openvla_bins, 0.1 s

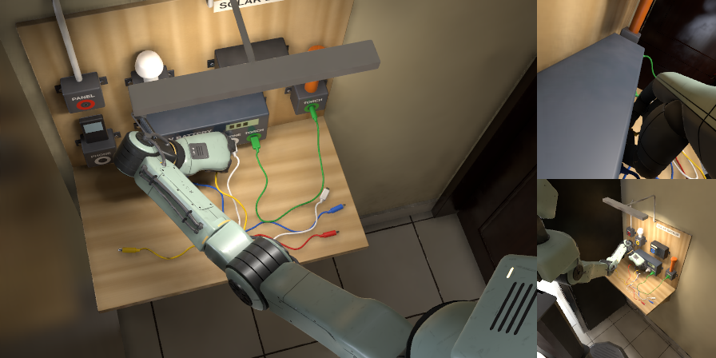R -123 -47 1582, 5 20 98, 97 -23 0, 0, tips 21 43 129, 25 66 132, 8 54 77, -13 51 68. Base. Camera 2405, 7 -43 -90

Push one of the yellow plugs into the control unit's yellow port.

127 127 129 128 128 128 0 128 128 128 128 128 128 128 128 128 128 128 128 128 128 128
